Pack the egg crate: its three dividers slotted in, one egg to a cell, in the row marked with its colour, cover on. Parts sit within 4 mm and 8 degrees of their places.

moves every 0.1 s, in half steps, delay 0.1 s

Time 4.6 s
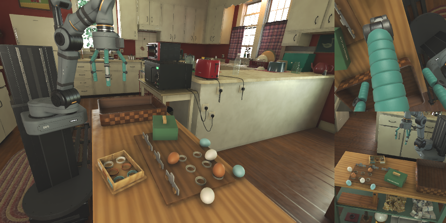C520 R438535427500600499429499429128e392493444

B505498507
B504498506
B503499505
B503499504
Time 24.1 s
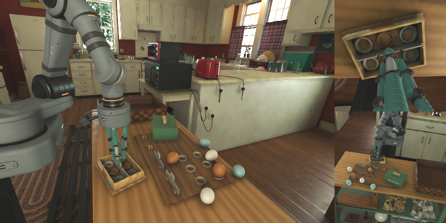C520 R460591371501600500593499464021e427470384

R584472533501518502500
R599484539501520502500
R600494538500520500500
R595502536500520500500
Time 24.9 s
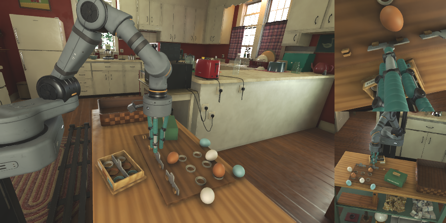C520 R494587384499600499582500442025e447477389

hold
hold
hold
hold
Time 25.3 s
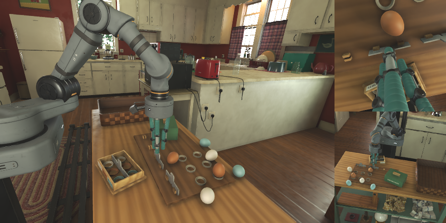C520 R495588385500600500581500442025e448478389

R501516497
R499532498
R499536498
R498530501
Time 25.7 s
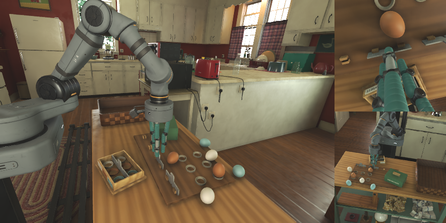C520 R495592384500600500581500442025e450480389

R500518500
R499510498
hold
hold
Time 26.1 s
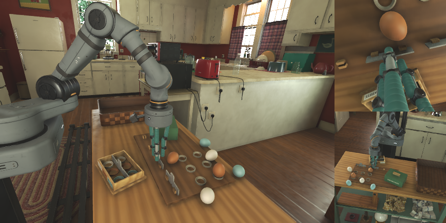C520 R495596384500600500581500442025e452482389

hold
R501500502500502500475
hold
hold
hold
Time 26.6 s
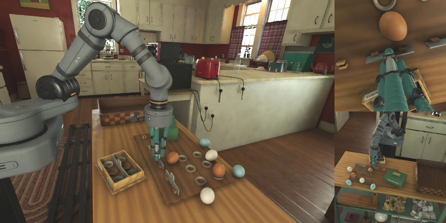C520 R495596384500600500581500441020e452482389

hold
hold
hold
hold
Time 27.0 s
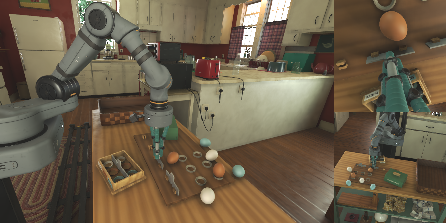C520 R495596384500600500581500441007e452482389

hold
hold
R500480500500502500500
R499460498500508500500
R496448497500520500500
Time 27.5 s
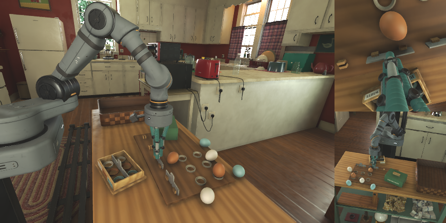C520 R495594384500600500581500441007e451481389

R495446498500532500500
R491446495501538502500
R485448492501540502500
R478452486501540502500
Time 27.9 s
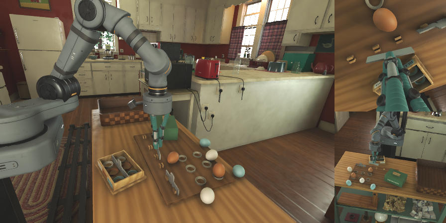C520 R494583384501600500566500425007e445476389

R470458483500538500500
R464466480500538500500
R458474478499538503500
R455484475499538503500
